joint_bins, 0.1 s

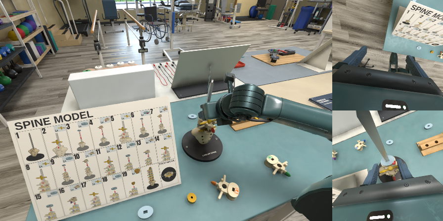R joints 45 70 -46 133 -139 80 64, 466 -302 178, 68 -10 -73, -14 -99 0, 51. L joints 148 60 -118 108 -57 105 -135, 361 299 380, 0 0 -100, 0 -100 0, 110. Torso joints 323. Base. Head -18 38. Camera 111 -27 524, 75 -24 -62, -31 -95 0

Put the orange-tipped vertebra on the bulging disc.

128 130 129 131 130 129 129 119 128 128 128 128 128 128 128 255 128 128 128 128 128 128
